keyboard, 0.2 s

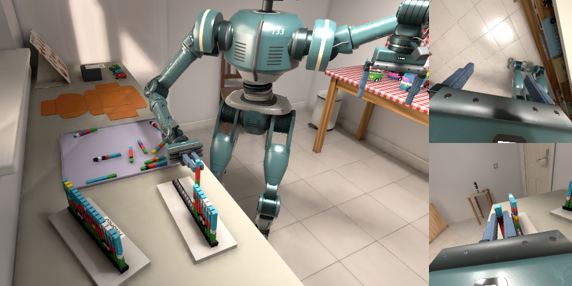R -30 499 695, 46 -1 -89, -89 0 -46, 13. L 473 267 729, 0 100 0, -95 0 30, 110. Base. Camera 628, 2 51 86, 100 -4 0

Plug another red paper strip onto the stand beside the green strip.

R> d2 f1 s2 x5
